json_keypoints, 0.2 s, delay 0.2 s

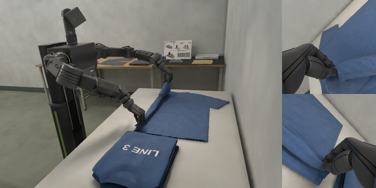R 532 -157 57, -1 0 -100, 100 0 -1, 0, tips 13 30 105, 19 42 105, 6 41 106, -11 38 102, -23 40 92. L 585 345 142, -1 0 -100, -100 0 1, 0, tips 13 -31 106, 18 -42 106, 7 -42 106, -10 -38 103, -23 -40 92. Base. Camera 900 -1058 583, -34 88 -34, 94 33 -8
{"right": {"points": [533.0, -156.9, 177.4, 522.2, -157.2, 57.4, 542.2, -157.2, 57.3], "thumb": [13.0, 30.0, 105.1], "index": [18.6, 41.6, 105.4], "middle": [5.8, 40.9, 105.6], "ring": [-10.5, 38.1, 101.8], "little": [-22.7, 39.9, 92.0]}, "left": {"points": [585.7, 344.8, 262.5, 575.0, 345.0, 142.6, 595.0, 345.0, 142.4], "thumb": [13.0, -30.9, 105.6], "index": [18.4, -42.2, 105.6], "middle": [7.0, -41.9, 105.8], "ring": [-10.5, -38.1, 102.5], "little": [-23.3, -40.2, 92.2]}, "base": [0.0, 0.0, 0.000]}

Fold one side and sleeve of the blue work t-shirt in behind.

{"right": {"points": [545.5, -157.1, 171.1, 534.8, -157.4, 51.2, 554.8, -157.4, 51.1], "thumb": [17.8, 65.3, 85.2], "index": [15.5, 22.6, 96.0], "middle": [4.2, 31.6, 100.2], "ring": [-10.5, 38.4, 102.2], "little": [-23.1, 40.2, 92.0]}, "left": {"points": [629.9, 345.4, 237.0, 619.7, 345.8, 117.0, 639.7, 345.8, 117.0], "thumb": [17.2, -68.4, 85.0], "index": [14.8, -20.6, 94.7], "middle": [3.9, -31.4, 100.1], "ring": [-10.5, -38.9, 102.5], "little": [-23.2, -40.6, 92.1]}, "base": [-0.1, 0.0, 0.000]}
